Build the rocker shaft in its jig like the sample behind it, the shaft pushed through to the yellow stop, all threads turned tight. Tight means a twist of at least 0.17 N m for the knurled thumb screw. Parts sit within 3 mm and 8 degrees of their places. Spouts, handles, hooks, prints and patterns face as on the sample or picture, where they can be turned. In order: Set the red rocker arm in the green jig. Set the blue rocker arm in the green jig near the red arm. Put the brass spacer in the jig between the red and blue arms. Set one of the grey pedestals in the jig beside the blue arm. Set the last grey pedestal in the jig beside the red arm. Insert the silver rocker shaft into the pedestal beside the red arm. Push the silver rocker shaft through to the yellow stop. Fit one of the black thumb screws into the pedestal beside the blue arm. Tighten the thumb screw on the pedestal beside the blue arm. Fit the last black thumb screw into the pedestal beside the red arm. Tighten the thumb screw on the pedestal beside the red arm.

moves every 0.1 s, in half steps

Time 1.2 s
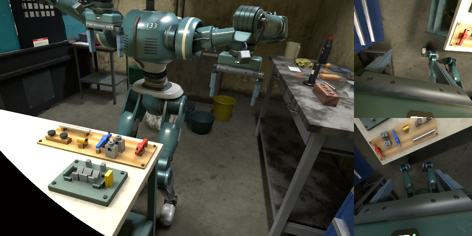C527 R441541444500600501408500540110e376495485 L547557399500600501408500539110e588512461

B552532543
B547528538
B540524533
B532519527
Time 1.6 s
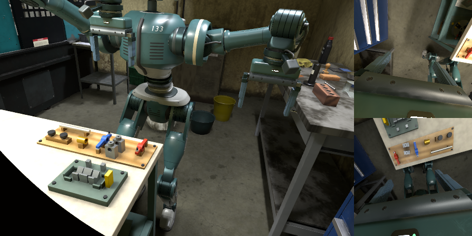C527 R454541418500600501404500529110e385495451 L564558385500600501404500529110e599512451

B523513519
B513507510
hold
hold
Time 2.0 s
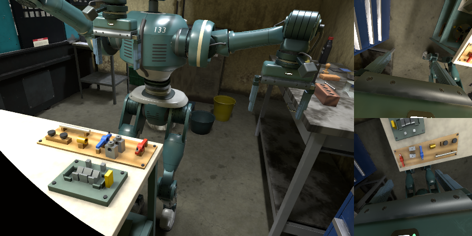C527 R458541412500600501404500527110e389495440 L568557382500600501404500527110e603511448

hold
hold
hold
hold
hold
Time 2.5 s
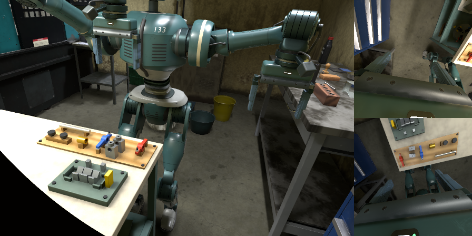C527 R457541413500600500404500527110e389495440 L568557383500600501404500527110e602511449

E493502
E471507
E439515
E408522
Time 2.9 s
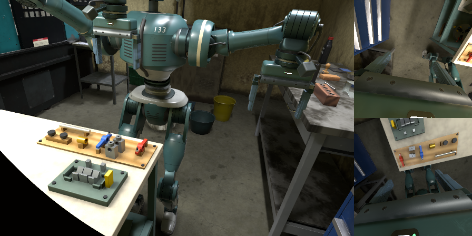C527 R457541413500600500404500527110e389495440 L568557383500600501404500527110e603511449

E392527
E396526
E421520
hold
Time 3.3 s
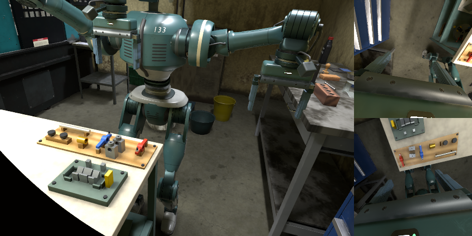C527 R457541413500600500404500527110e389495440 L568557383500600501404500527110e603511449

hold
hold
hold
hold
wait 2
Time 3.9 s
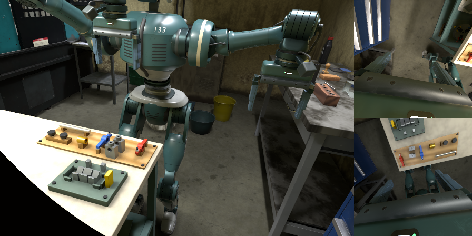C527 R457541413500600500404500527110e389495440 L568557383500600501404500527110e603511449

R507518497500500500460
R517540493500500500460
R526566491500500500460
R534584488500500500460
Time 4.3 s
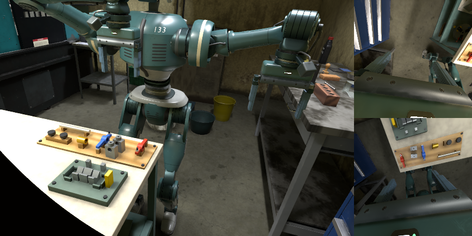C527 R461549412500600501404500527089e391498437 L568557383500600501404500527110e603511449

R539596485500498500460
R540598483499498498460
R541598484499500498460e538540473
R541598484497500499468
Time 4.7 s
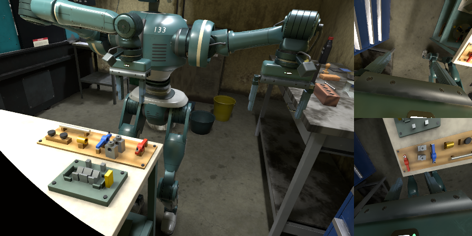C527 R469569408500600501404500526053e399508431 L568557382500600501404500527110e603511449

R541598484
R537596484
R528588488500498500500
R517578495
